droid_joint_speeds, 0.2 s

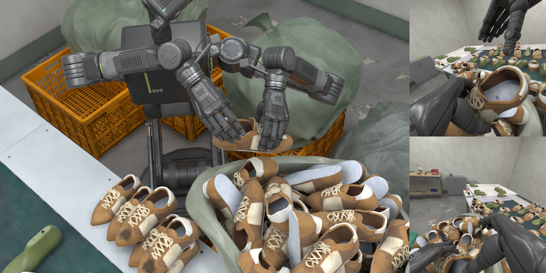R joints 138 1 -86 69 -85 62 -102, 509 203 1204, 1 54 -84, 98 16 11, 96, tips 15 -12 123, 21 106 124, 4 106 125, -13 107 122, -28 104 102. L joints 73 63 -15 125 -103 94 -118, 456 269 1072, 22 -40 -89, -97 -16 -18, 78, tips 15 -1 125, 21 -94 125, 4 -95 125, -13 -92 122, -27 -90 109. Torso joints 178. Camera 1428 171 2151, -67 -3 -74, 4 100 -8

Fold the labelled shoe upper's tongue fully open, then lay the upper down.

[0.02, 0.17, 0.02, 0.19, 0.01, 0.03, 0.03, 0.00, 0.000, 0.000, 0.000, 0.000, 0.000, 0.000, 0.000, 0.000, 0.000, 0.000, 0.000, 0.000, 0.000, 0.000, 0.000, -0.49, 0.28, 0.30, 0.07, 0.03, -0.31, 0.04, 0.34, 0.000, 0.000, 0.000, 0.000, 0.000, 0.000, 0.000, 0.000, 0.000, 0.000, 0.000, 0.000, 0.000, 0.000, 0.000, 0.000]
